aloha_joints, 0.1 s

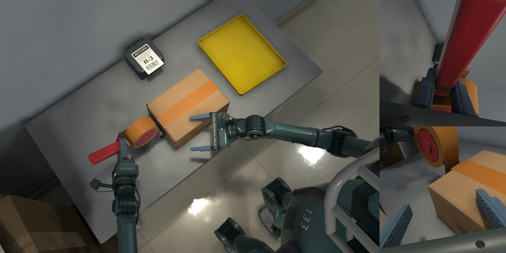R joints 18 15 -42 101 -146 36 -15, 493 57 864, 58 72 -37, 79 -60 7, 96. L joints 40 60 -61 92 -140 0 89, 601 274 903, 85 -46 -27, 0 -51 86, 22. Torso joints 395. Base. Camera 247 263 1906, 25 -19 -95, -62 -78 -1
[0.692, 1.051, -1.068, 1.600, -2.436, 0.008, 1.554, 0.20, 0.317, 0.265, -0.738, 1.760, -2.550, 0.623, -0.254, 0.88, 0.395, 0.000, 0.000, 0.000]

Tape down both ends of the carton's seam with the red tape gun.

[0.697, 1.021, -0.982, 1.706, -2.486, 0.232, 1.482, 0.00, 0.331, 0.265, -0.749, 1.707, -2.495, 0.654, -0.242, 0.88, 0.394, 0.000, 0.000, 0.000]
